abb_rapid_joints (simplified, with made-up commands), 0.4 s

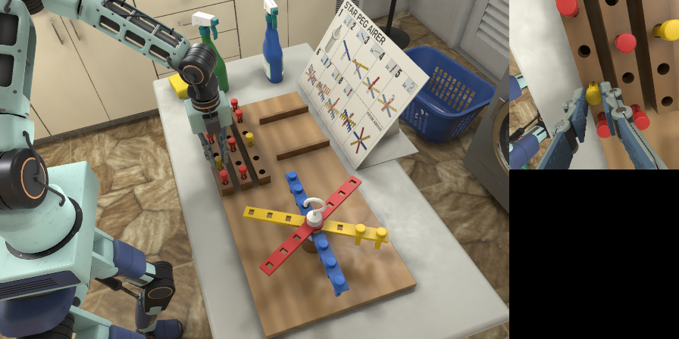R joints -82 53 -70 120 63 58 60, 392 195 93, 0 0 -100, 99 12 0, 19. Torso joints 397. Base. Camera 419 -509 843, 6 65 -76, 98 -18 -8
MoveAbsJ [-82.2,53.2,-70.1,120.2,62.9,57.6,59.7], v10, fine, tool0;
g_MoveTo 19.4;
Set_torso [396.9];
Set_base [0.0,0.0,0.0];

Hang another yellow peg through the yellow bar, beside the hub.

MoveAbsJ [-84.3,50.4,-74.1,119.3,58.3,60.4,62.3], v100, fine, tool0;
g_MoveTo 0.0;
Set_base [0.0,0.1,0.0];
